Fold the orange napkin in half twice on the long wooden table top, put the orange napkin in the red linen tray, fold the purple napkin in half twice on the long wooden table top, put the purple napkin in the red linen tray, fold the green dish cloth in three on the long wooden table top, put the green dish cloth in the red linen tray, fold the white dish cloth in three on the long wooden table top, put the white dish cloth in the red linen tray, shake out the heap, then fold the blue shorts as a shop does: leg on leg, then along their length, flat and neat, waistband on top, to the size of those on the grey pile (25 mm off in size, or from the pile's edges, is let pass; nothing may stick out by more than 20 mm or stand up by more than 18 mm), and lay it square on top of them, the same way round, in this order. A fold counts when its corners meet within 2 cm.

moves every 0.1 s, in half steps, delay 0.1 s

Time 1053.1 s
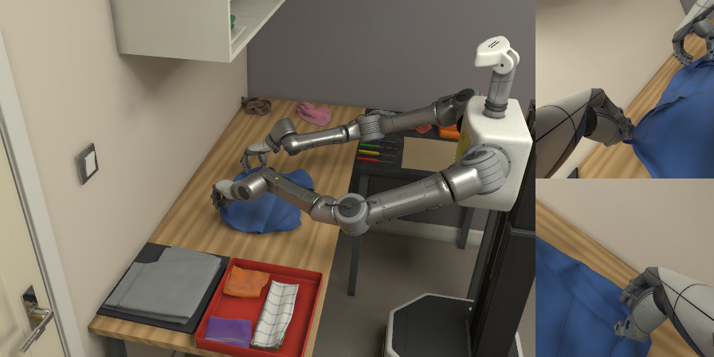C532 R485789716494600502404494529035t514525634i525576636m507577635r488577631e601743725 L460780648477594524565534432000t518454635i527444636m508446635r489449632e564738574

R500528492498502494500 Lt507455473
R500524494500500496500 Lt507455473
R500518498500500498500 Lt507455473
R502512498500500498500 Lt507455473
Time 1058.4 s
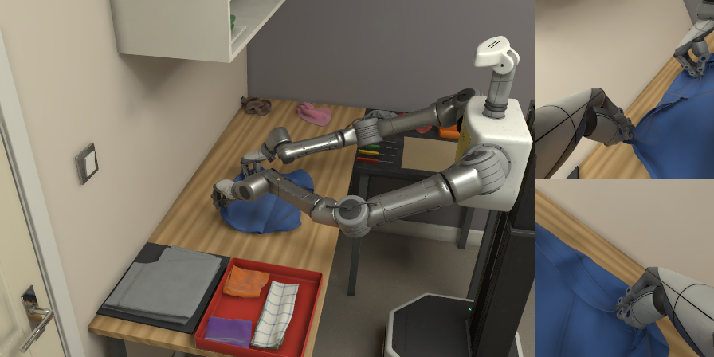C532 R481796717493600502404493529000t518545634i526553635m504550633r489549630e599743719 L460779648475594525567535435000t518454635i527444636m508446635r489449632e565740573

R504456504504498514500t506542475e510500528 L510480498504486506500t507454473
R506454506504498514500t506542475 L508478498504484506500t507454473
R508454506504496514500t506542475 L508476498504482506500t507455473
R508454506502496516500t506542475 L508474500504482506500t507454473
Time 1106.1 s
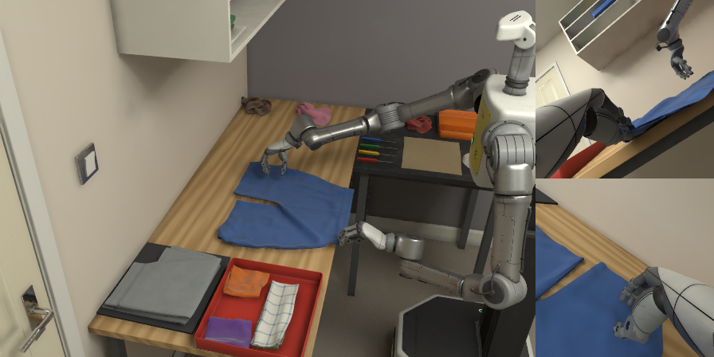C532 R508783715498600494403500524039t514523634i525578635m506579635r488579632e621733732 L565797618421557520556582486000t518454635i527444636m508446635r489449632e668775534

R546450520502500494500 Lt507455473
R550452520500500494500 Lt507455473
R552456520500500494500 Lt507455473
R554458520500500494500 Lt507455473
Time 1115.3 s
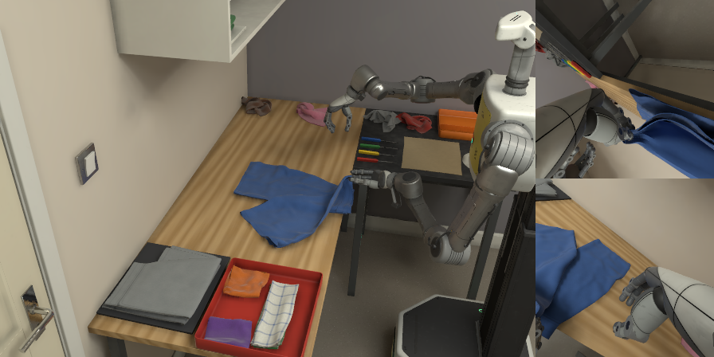C532 R571747733513599497404514524039t514524634i525578635m506579635r488579632e661723771 L582783695401494512492456410000t518453635i527444636m508445635r489449632e645779584

L502506502494500502500t506455473
L502510506492500502500t506455473
L502512508490500502500t506455473
L504516508488500502500t506455473
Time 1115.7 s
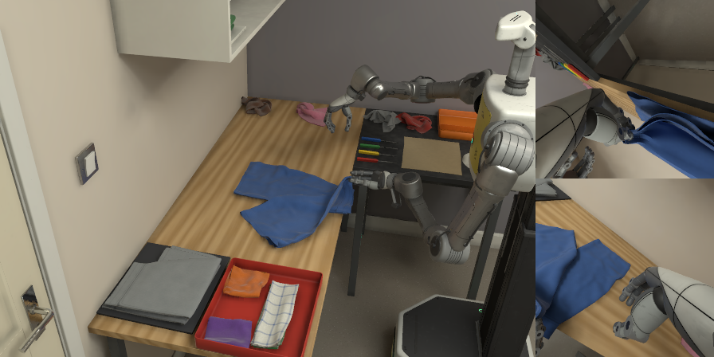C532 R571747733513599497404514524039t514524634i525578635m506579635r488579632e661723771 L582785696401493512493452413000t518453635i527444636m508445635r489449632e645779586

L504518508488500504500t506455473
L504518508486500504500t506455473e486494514
L504518508486502502500t506455473e478492514
L502520508486502502500t506455473e476490514
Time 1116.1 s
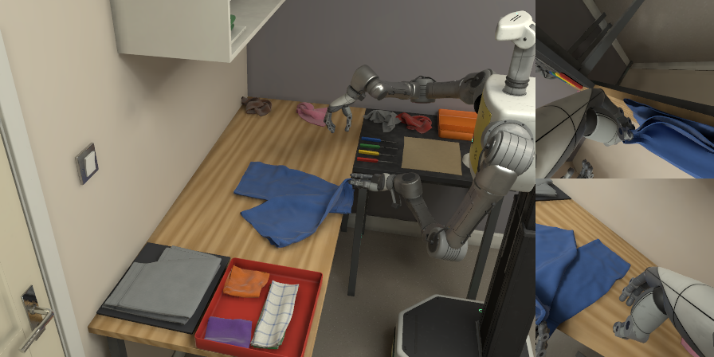C532 R571747733513599497404514524039t514524634i525578635m506579635r488579632e661722771 L583789698401492513494443418000t518453635i527444636m508445635r489449632e643778589

L502518508486500502500t506455473e476490516
L502516508486500502500t506455473e478492516
L502514506490500502500t506455473e480492514
L502512504492500502500t506455473e480492512
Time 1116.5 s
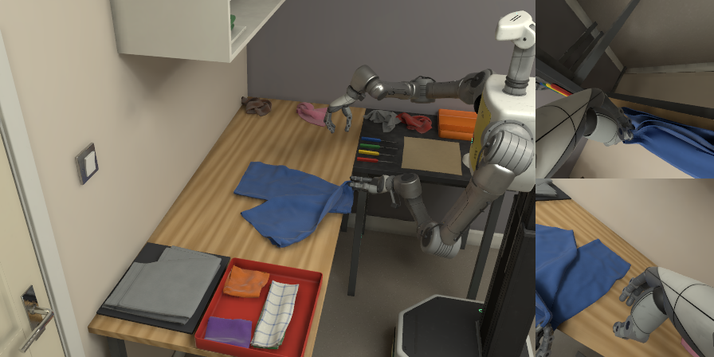C532 R571747733513599497404514524039t514524634i525578635m506579635r488579632e661723771 L583793700401491514495436423000t518453635i527444636m508445635r489449632e638776591

L502506502494500502500t506455473e482492508
Lt506455473
Lt506455473
Lt506455473
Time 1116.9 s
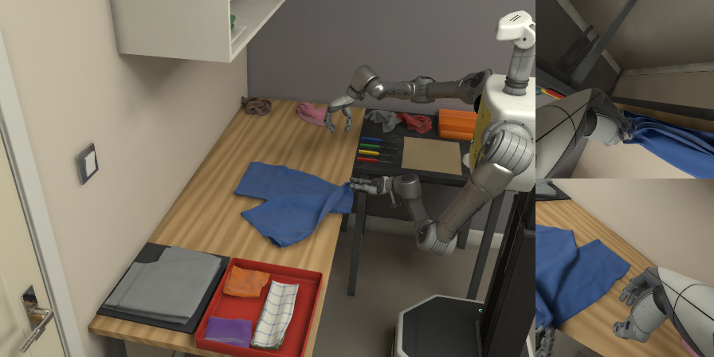C532 R571747733513599497404514524039t514524634i525578635m506579635r488579632e661722771 L583794701401491514495434425000t518453635i527444636m508445635r489449632e636775592

Lt506455473
Lt506455473
L502500498t506455473
L506500496t506455473 B502500500
L512498496t506455473 B505500500
L516498494t506455473 B508500500
L520498494t506455473 B511500500
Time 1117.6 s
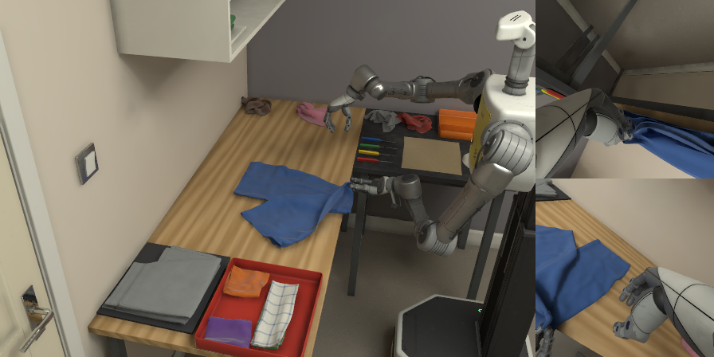C532 R570747733513599497404514524039t514524634i525578635m506579635r488579632e660723772 L583794701401491514495434425000t518453635i527444636m508445635r489449632e636776592

L526498492t506455473 B513500500
L528498492t506455473 B514500500
L530500492t506455473 B514500500
L530498492t506455473 B515500500
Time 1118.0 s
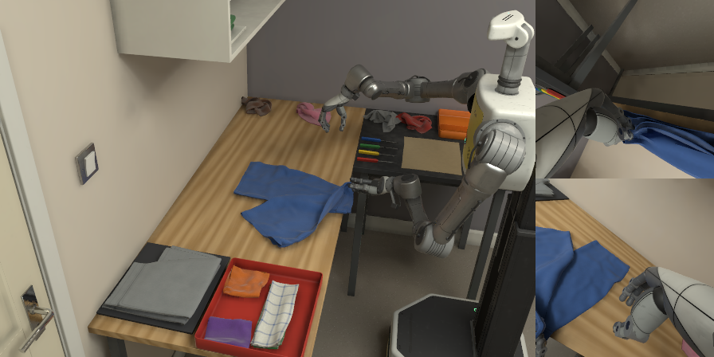C532 R564747734513599497404514524039t514524634i525578635m506579635r488579632e654723773 L583794701401491514495434425000t518453635i527444636m508445635r489449632e633777592

L528498492t506455473 B514500500
L524498492t506455473 B513500500
L522498494t506455473 B511500500
L518498494t506455473 B508500500
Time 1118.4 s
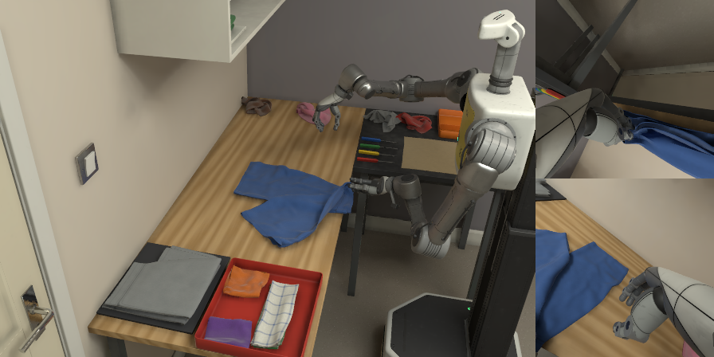C532 R559747736513599497404514524039t514524634i525578635m506579635r488579632e649723774 L583794701401491514495434425000t518453635i527444636m508445635r489449632e631778592

L512498496t506455473 B505500500
Lt506455473
Lt506455473
Lt506455473
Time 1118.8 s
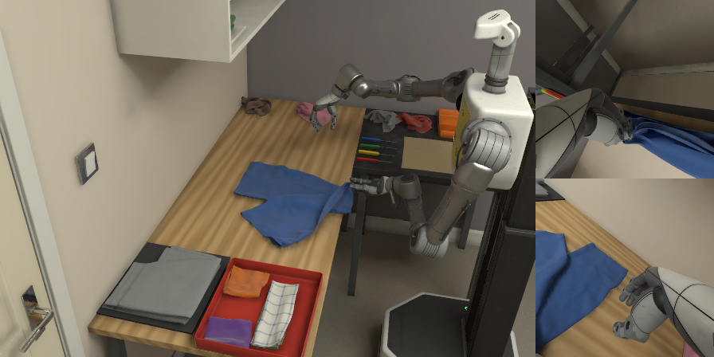C532 R557747736513599497404514524039t514524634i525578635m506579635r488579632e647722775 L583794701401491514495434425000t518453635i527444636m508445635r489449632e631778592

Lt506455473
Lt506455473
Lt506455473
L502498498t506455473
Lt506455473
Lt506455473
Lt506455473
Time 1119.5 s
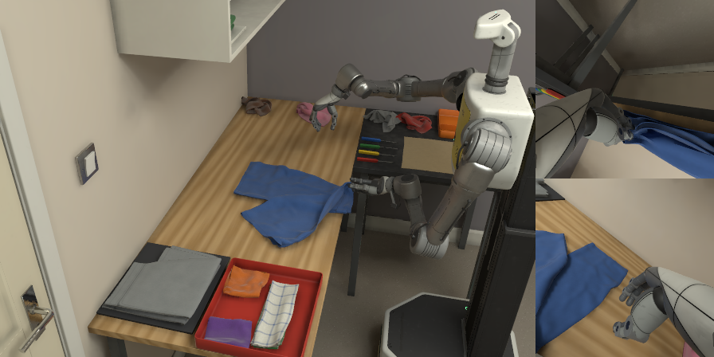C532 R557747736513599497404514524039t514523634i525578635m506579635r488579632e647723775 L583794701401491514495434425000t518453635i527444636m508445635r489449632e631778592

Lt506455473
Rt500499500 Lt506455473
R500498490t500498500i500502500m500502500r500502500 Lt506455473
R496498476500496502500 Lt506455473
R490498460500492504500 Lt506455473
R484496446502490504500t500499500 Lt506455473
R482496434502490506500 Lt506455473
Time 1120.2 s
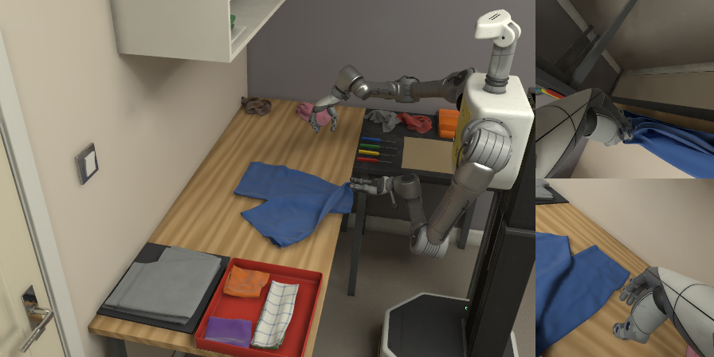C532 R556747731512599497403512521042t514522634i525580635m506580635r488581632e643724772 L583794701401491514496434425000t518453635i527444636m508445635r489449632e631778592

R480498424500488506500 Lt506455473
R478498420500486508500 Lt506455473
R476498420500486508500 Lt506455473
R476498420500488508500 Lt506455473
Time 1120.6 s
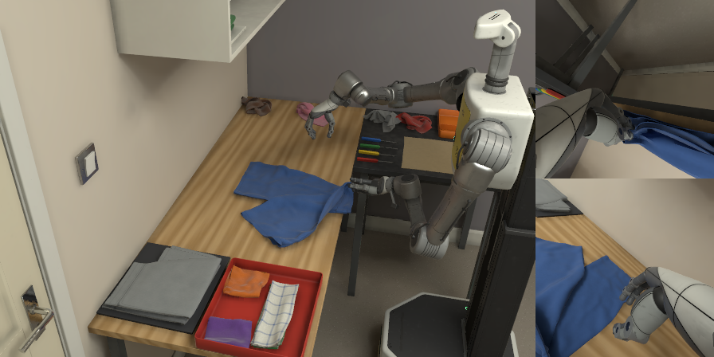C532 R550747715507600499401507512043t514521634i525580635m506581635r488581632e633728765 L583794701401491514496434425000t518453635i527444636m508445635r489449632e631778592

R478498422500488506500 Lt506455473
R478498424500486506500 Lt506455473
R478498424500486508500 Lt506455473
R476498424500486508500 Lt506455473
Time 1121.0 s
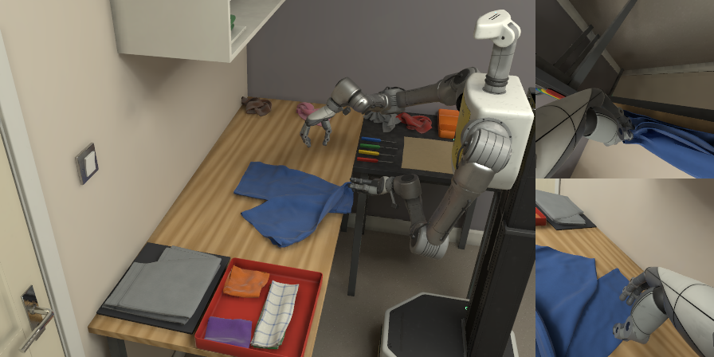C532 R545747699503600500400503502043t514521634i525580635m506581635r488581632e624730757 L583794701401491514496434425000t518453635i527444636m508445635r489449632e631778592

R476498424500486506500 Lt506455473
R476498424500486506500 Lt506455473
R476498424500488508500 Lt506455473
R476500424500488506500 Lt506455473
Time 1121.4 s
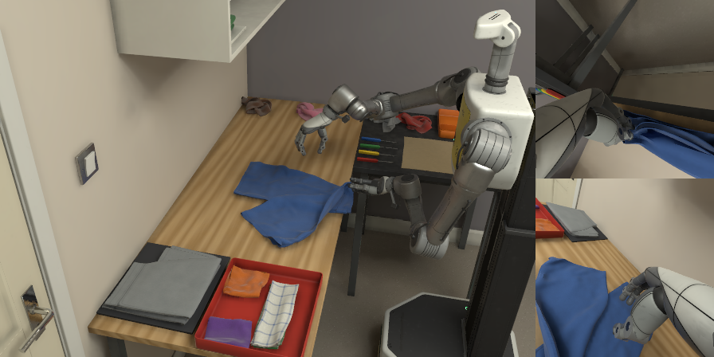C532 R539747683499600500400499492043t514521634i525580635m506581635r488581632e615732748 L583794701401491514496434425000t518453635i527444636m508445635r489449632e631778592

R476502422498488504500e462498456 Lt506455473
R476506422498488502500 Lt506455473
R474510422498488502500 Lt506455473
R474514420500488502500 Lt506455473
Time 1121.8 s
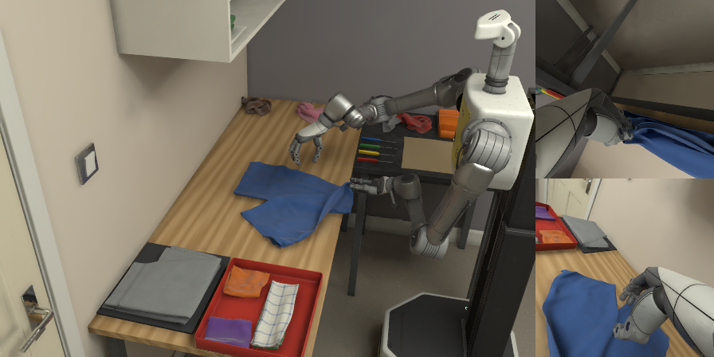C532 R533748667497600500401497484043t514521634i525580635m506581635r488581632e607731737 L583794701401491514496434425000t518453635i527444636m508445635r489449632e631779592

R474518418500488504500 Lt506455473
R474522420498488504500 Lt506455473
R474526422498488502500 Lt506455473
R474528424498488502500 Lt506455473
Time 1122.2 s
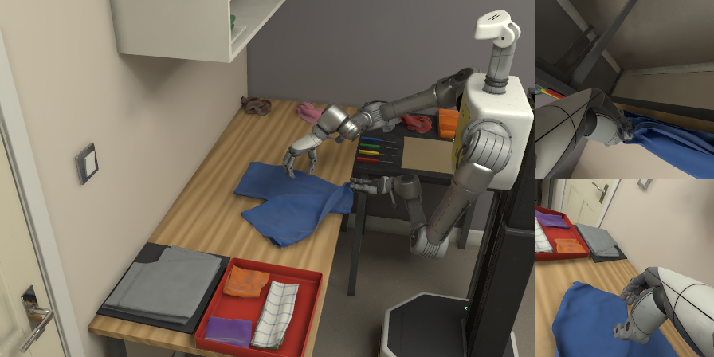C532 R527753651496600499403495475043t514521634i525580635m506581635r488581632e601732725 L583794701401491514496434425000t518453635i527444636m508445635r489449632e631779592

R474532428498488502500 Lt506455473
R472532432498490504500e484498450 Lt506455473
R472534436500490504500 Lt506455473
R474536440500488504500 Lt506455473
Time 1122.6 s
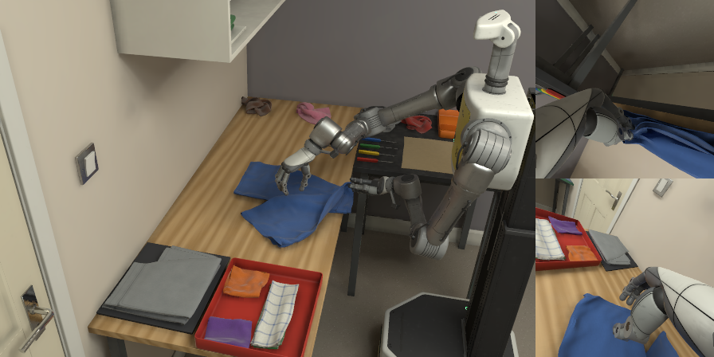C532 R520760635495600498406495467043t514521634i525580635m506581635r488581632e597732713 L583794701401491514496434425000t518453635i527444636m508445635r489449632e631778592

R474538446498488502500 Lt506455473
R472542454498488502500 Lt506455473
R472548460498490502500 Lt506455473
R474554466500492500500 Lt506455473
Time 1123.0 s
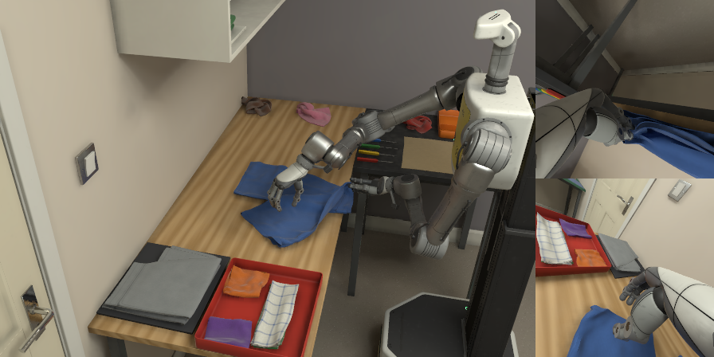C532 R514769624495600498409494458043t514521634i525580635m506581635r488581632e595732703 L583794701401491514496434425000t518453635i527444636m508445635r489449632e631778592

R476556472500494500500 Lt506455473
R480550480500494500500 Lt506455473
R484538488 Lt506455473
R490522494498498502500 Lt506455473
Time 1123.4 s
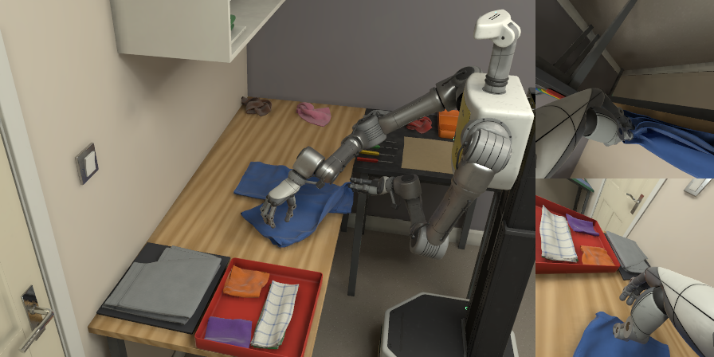C532 R509780619496600498411496454043t514521634i525580635m506581635r488581632e595733695 L583794700401491514495434425000t518453635i527444636m508445635r489449632e631778592

R498508498 Lt506455473
Lt506455473
R502498502500500500500 Lt506455473
Lt506455473
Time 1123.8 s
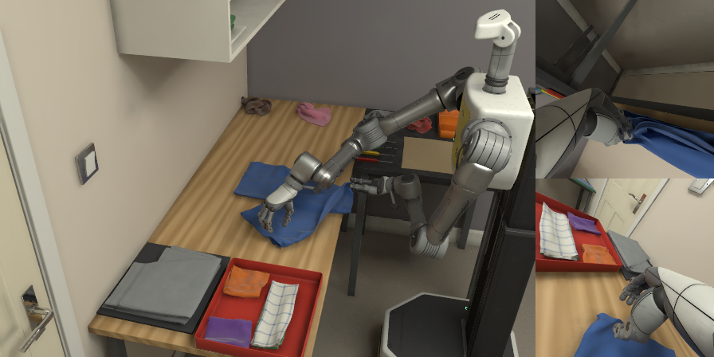C532 R508782618495600498412495453043t514521634i525580635m506581635r488581632e595733694 L583794701401491514495434425000t518453635i527444636m508445635r489449632e631778592

Rt500501500r500499500 Lt506455473
R504500498500498500500t501503500i500497500m500497500r500497500 Lt506455473
R504502496500494500500t501510498i499495499 Lt506455473
R504506494502488498500t500501500i500499500m500499500 Lt506455473
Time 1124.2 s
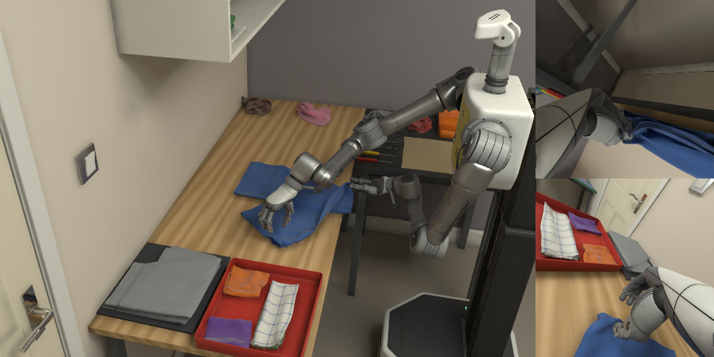C532 R508782618496600498413495452037t514525634i525577635m506578635r488578632e595733694 L583794701401491514495434425000t518453635i527444636m508445635r489449632e631778592

R504510492502482498500t500503500i500498500m500499500 Lt506455473
R504514490502478498500t501512498i500493499m500496499 Lt506455473
R504516490502476498500t500499500i500500501m500499500 Lt506455473
R504518490502474498500i500502500 Lt506455473
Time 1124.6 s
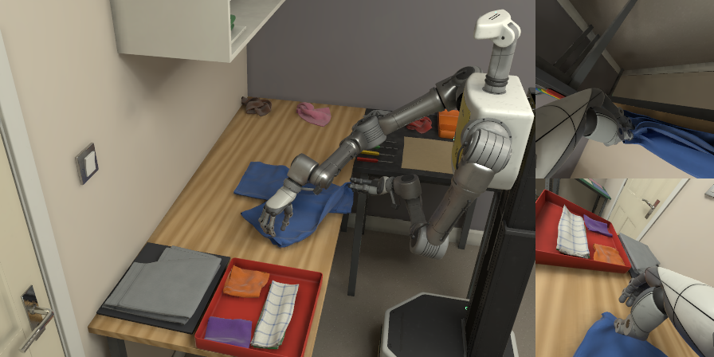C532 R508786616498600499421498439025t516533633i525573635m506576635r488578632e593731693 L583794700401491514495434425000t518453635i527444636m508445635r489449632e631778592

R504518490502472498500 Lt506455473
R504520490502474498500 Lt506455473
R504522492502476496500i500501500 Lt506455473
R502524494502478496500 Lt506455473
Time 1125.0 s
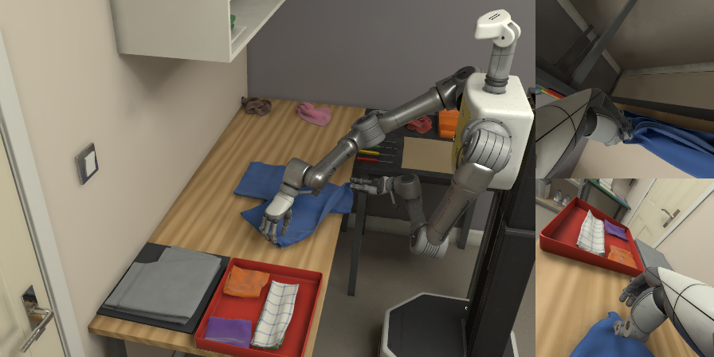C532 R509791614500600501434500425036t514525634i525577635m506577635r488578632e592727689 L583794701401491514495434425000t518453635i527444636m508445635r489449632e631778592

R502526494500478498500e492480470 Lt506455473
R504526496500482500500e490480474 Lt506455473
R502522500502486500500e494482470 Lt506455473
R502518500502492500500e498488470 Lt506455473
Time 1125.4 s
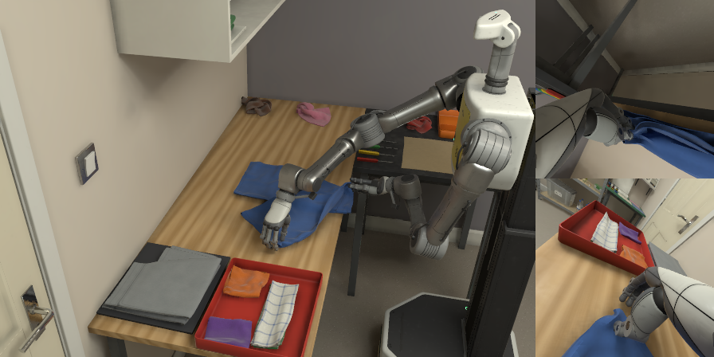C532 R509797613501600501445502416036t514525634i525577635m506577635r488578632e590724683 L583794700401491514495434425000t518453635i527444636m508445635r489449632e631778592

R504512500500496500500e496492482 Lt506455473
R504508502 Lt506455473
Lt506455473
Lt506455473
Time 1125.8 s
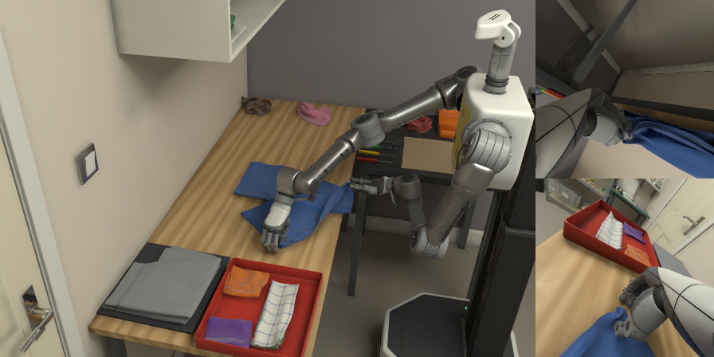C532 R509799613501600502447502415036t514525634i525577635m506577635r488578632e590723681 L583794701401491514495434425000t518453635i527444636m508445635r489449632e631778592

Rt500499501 Lt506455473
Lt506455473
Rt500498501 Lt506455473
Lt506455473
Lt506455473
Lt506455473
Rt500501500i500499500m500498500r500497500 Lt506455473
R504502502t501505500i500496500m500495500r500494500 Lt506455473
R504502504e498496504 Lt506455473
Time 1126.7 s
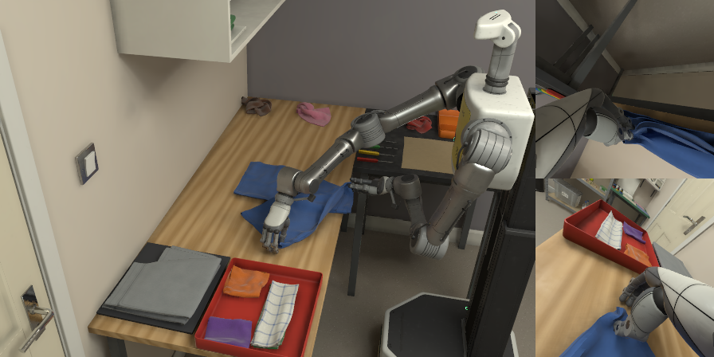C532 R509798613501600502447502415035t514526634i525577635m506576635r488576632e590722681 L583794700401491514495434425000t518453635i527444636m508445635r489449632e631778592

R506502504i500496500m500495500r500494500e496492506 Lt506455473
R506502504t501505500i500496500m500495500r500494500e496492506 Lt506455473
R506502504i500496500m500495500r500494500e496496506 Lt506455473
Rt501504500i500496500m500495500r500494500e496496504 Lt506455473
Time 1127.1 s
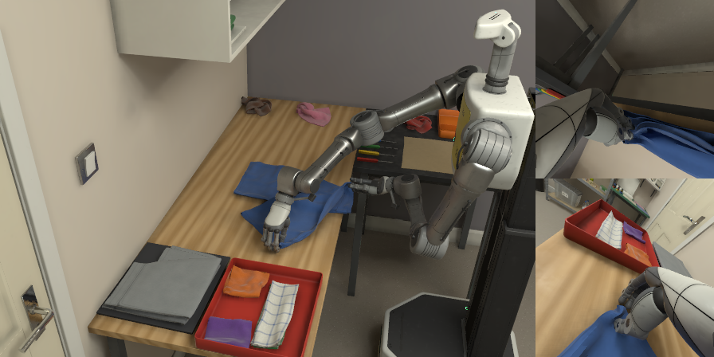C532 R509798614501600502447502415024t515530634i525571635m506569635r488568632e589720683 L583794701401491514495434425000t518453635i527444636m508445635r489449632e631778592

R506502502t501505500i500496500m500495500r500494500 Lt506455473
R506502504t501505500i500496500m500495500r500494500 Lt506455473
R506502504t501505500i500496500m500495500r500494500e498496502 Lt506455473
R506502504t501506500i500496500m500495500r500494500 Lt506455473
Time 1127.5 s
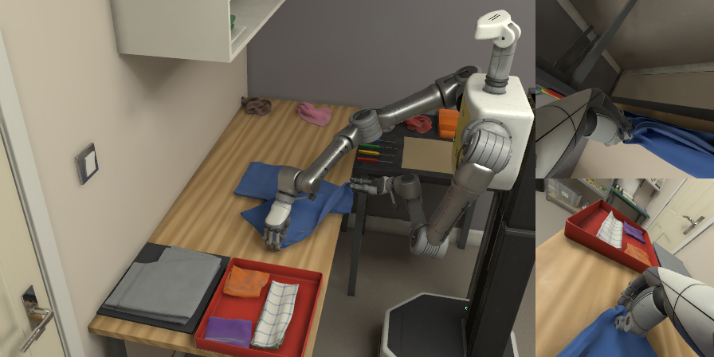C532 R509798615501600502447502415015t516534635i525566635m506563635r488561632e588719685 L583794701401491514495434425000t518453635i527444636m508445635r489449632e631778592

Rt501506500i500496500m500495500r500494500 Lt506455473
R506504502t501506500i500495500m500495500r500494499 Lt506455473
Rt501507500i500495500m500495500r500495499 Lt506455473
Rt501503499i500495500m500494500 Lt506455473
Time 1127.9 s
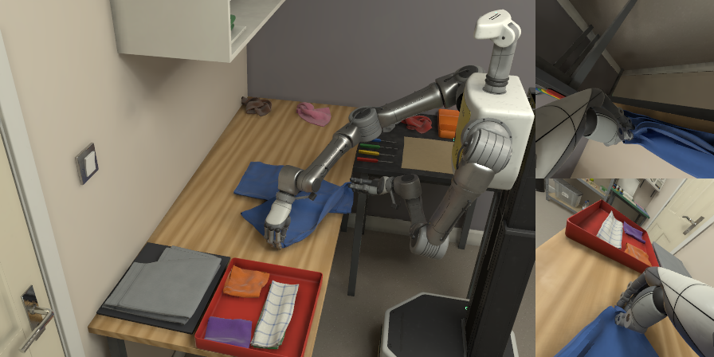C532 R510798615501600502447502415006t516537635i525561635m506558636r488553631e588718686 L583794701401491514495434425000t518453635i527444636m508445635r489449632e631778592

Ri500495500m500494499 Lt506455473
Ri500494500 Lt506455473
Ri500494499 Lt506455473
Rt501504499i499497499m500498499 Lt506455473
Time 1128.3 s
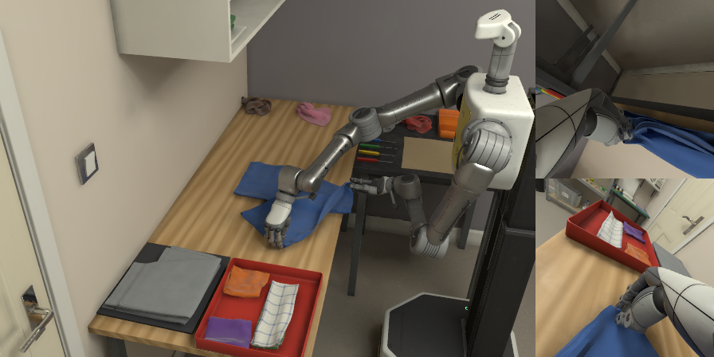C532 R510798615501600502447502415001t516537635i525556636m507553636r488551631e588719686 L583794700401491514495434425000t518453635i527444636m508445635r489449632e631778592

Rt501513496i498495497m500496498 Lt506455473
Rt502522493i497491496m499494497 Lt506455473
Rt503526491i497488495m499492496 Lt506455473
Rt503525491 Lt506455473
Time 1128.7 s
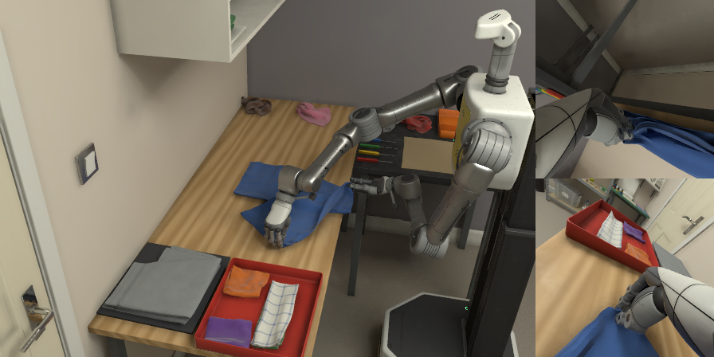C532 R510798615501600502447502415000t517539635i524554635m506553636r488551631e588719686 L583794701401491514495434425000t518453635i527444636m508445635r489449632e631778592

Rt503525491 Lt506455473
Rt503525490 Lt506455473
R504500500t503525490 Lt506455473
R502494502498502502500t503525490i498487494m499491495 Lt506455473
R502484508494502504500t503525490 Lt506455473
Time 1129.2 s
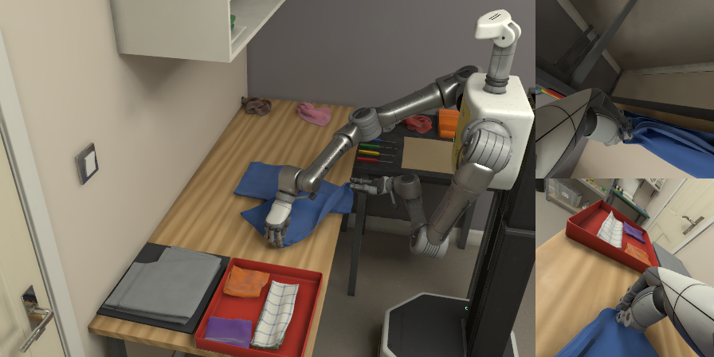C532 R509798616500600501447501416000t517540635i524554635m506554636r488551631e588719687 L583794700401491514495434425000t518453635i527444636m508445635r489449632e631778592

R500470514492504504500t503525490 Lt506455473
R498458520490504506500t503524491i497488495 Lt506455473
R494452524490506506500t503524491 Lt506455473
R492452528490508506500t503524491 Lt506455473
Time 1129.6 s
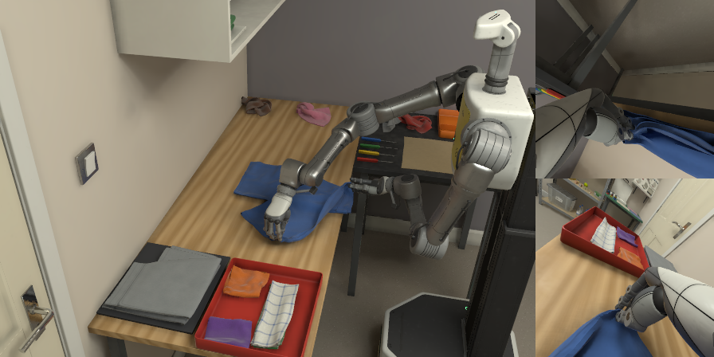C532 R508790619496600495444494417000t517541634i525555636m505553636r488551631e587717698 L583794701401491514495434425000t518453635i527444636m508445635r489449632e631778592

R492452530492508504500t503523491 Lt506455473
R492454534496508504500t503523490m501491496 Lt506455473
R492454534496510504500t503523490 Lt506455473
R492454536496510502500t503523490i497487494 Lt506455473
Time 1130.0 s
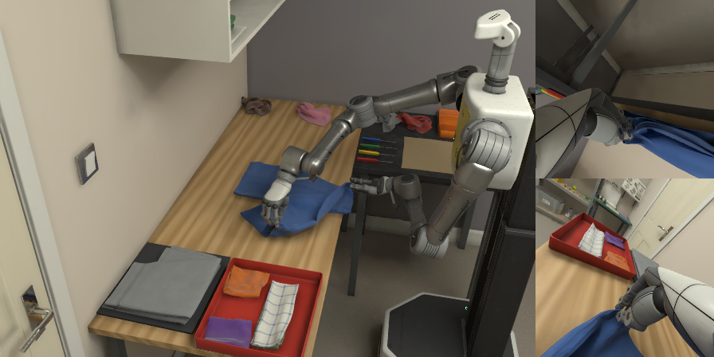C532 R506781626492599491439488422000t517541634i525555636m507553636r488551631e588714709 L583794701401491514495434425000t518453635i527444636m508445635r489449632e631778592

R492456538496510502500t503524490e500478538 Lt506455473
R490456538498510502500t503524490 Lt506455473
R490458538498510502500t503523491 Lt506455473
R490460540496510502500t503523491 Lt506455473
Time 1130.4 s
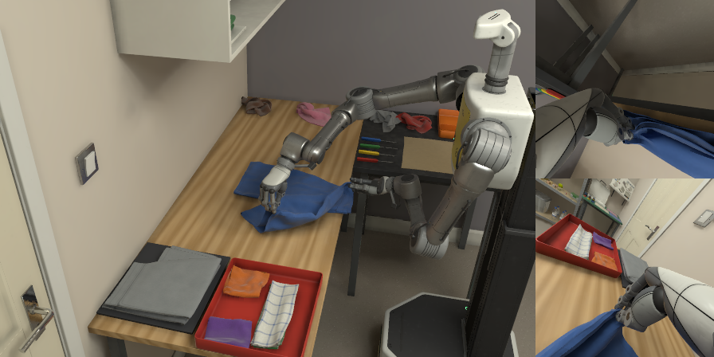C532 R503772634490599490433486427000t517541634i526554635m507553636r488551631e588710717 L583794701401491514495434425000t518453635i527444636m508445635r489449632e631778592

R490462542496510502500t503523491 Lt506455473
R490462540498510502500t503523491 Lt506455473
R490462540498508504500t503523491 Lt506455473
R488460540496508504500t503523491 Lt506455473
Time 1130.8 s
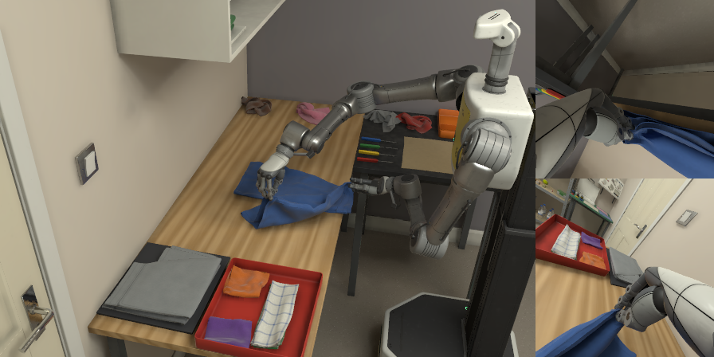C532 R500764643487598488429483432000t517541634i526554635m507553636r488551631e590708725 L583794701401491514495434425000t518453635i527444636m508445635r489449632e631778592

R488460540496508504500t503523491 Lt506455473
R486458540498510504500t503523491 Lt506455473
R486458542498510502500t503523491 Lt506455473
R486458542498508502500t503523491 Lt506455473
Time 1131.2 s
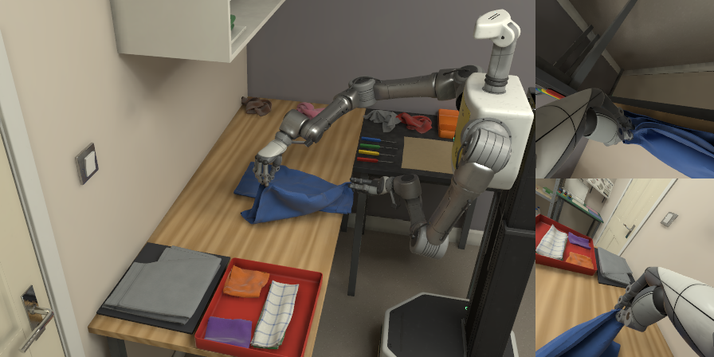C532 R497755652484598487425479438000t517541634i526554635m507553637r488551631e592705731 L583794701401491514495434425000t518453635i527444636m508445635r489449632e631778592

R486460544498508504500t503523491 Lt506455473
R486462542498508504500t503523491 Lt506455473
R484466544498508504500t503523491 Lt506455473
R484468544498510504500t503523491 Lt506455473
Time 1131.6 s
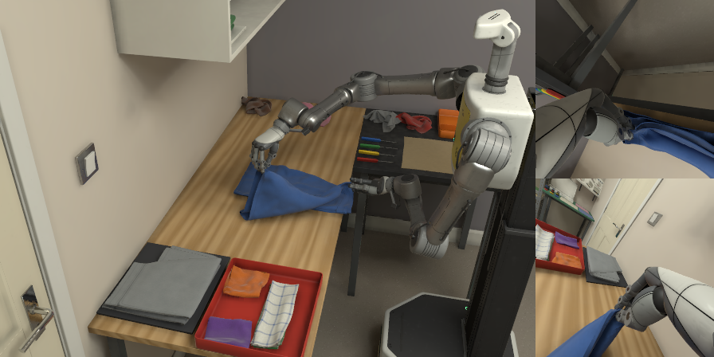C532 R494748662481597486422476442000t517541634i526554635m507553637r488551631e594702736 L583794701401491514495434425000t518453635i527444636m508445635r489449632e631778592

R486474546498510504500t503523491e504484518 Lt506455473
R486480544498508504500t503524491 Lt506455473
R486486546498508504500t503524491 Lt506455473
R486492548496510504500t503524491 Lt506455473
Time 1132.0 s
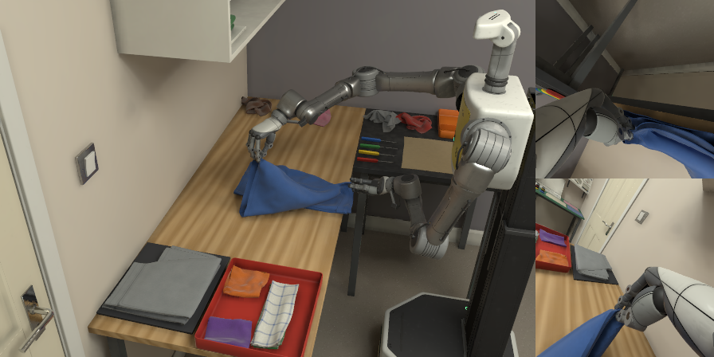C532 R490743672477596486419473448000t517542634i526554635m507554637r488551631e596699741 L583794701401491514495434425000t518453635i527444636m508445635r489449632e631778592

R486496550496510506500t503523490 Lt506455473
R486500550498510506500t503523490i495487495 Lt506455473
R488502552498510506500t503524490 Lt506455473
R486498554498510506500t503524491 Lt506455473
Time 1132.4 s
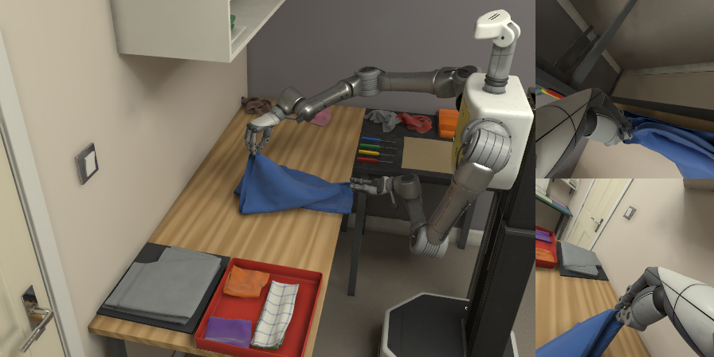C532 R487743683472595485416469455000t517541634i524555636m507553637r488551631e599702745 L583794701401491514495434425000t518453635i527444636m508445635r489449632e631778592

R488498554498510506500t503524490i498486494 Lt506455473
R488502554498510506500t503524490i498485494 Lt506455473
R488502554496510508500t503524490 Lt506455473
R490500554496512508500t503524490 Lt506455473
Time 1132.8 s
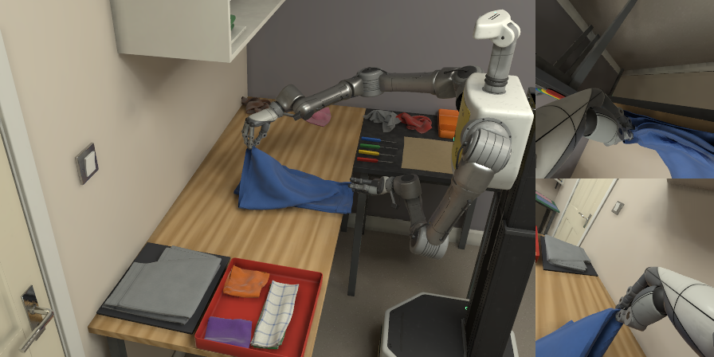C532 R483744696467593485415464462000t517541635i523554636m507553637r488551631e602704748 L583794701401491514495434425000t518453635i527444636m508445635r489449632e631778592

R492502552498512506500t503525490 Lt506455473
R492502550498510506500t503525490 Lt506455473
R494504550498510508500t503525490 Lt506455473
R496510550498510510500t503525490 Lt506455473
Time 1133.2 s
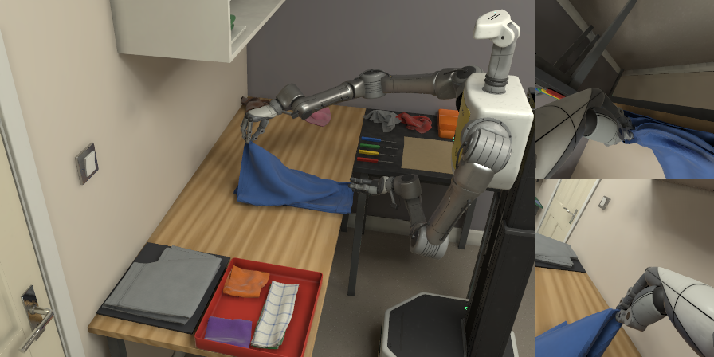C532 R481745707461591486414459469000t517541635i523554636m507553637r488551631e605708751 L583794701401491514495434425000t518453635i527444636m508445635r489449632e631778592

R498518550498510510500t503525490 Lt506455473
R500524546498510510500t503525490 Lt506455473
R500526540498508508500t503525490 Lt506455473
R500528534498508508500t503525490 Lt506455473
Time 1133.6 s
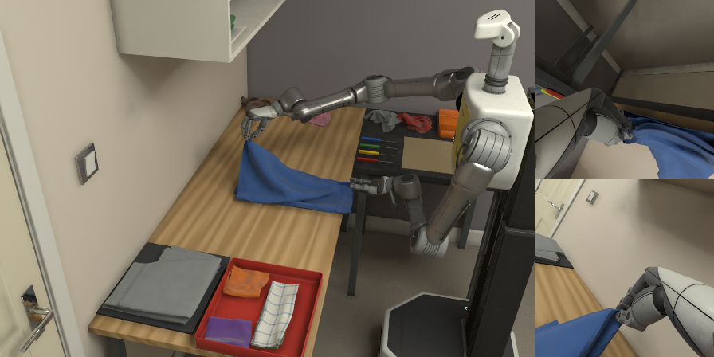C532 R480750718455588488415453476000t517541635i523554636m507553637r488551631e610715753 L583794701401491514495434425000t518453635i527444636m508445635r489449632e631778592

R502520526498506506500t503525490 Lt506455473
R502514518498504504500t503525490 Lt506455473
R502504508500502504500t503525490 Lt506455473
Rt503525490 Lt506455473
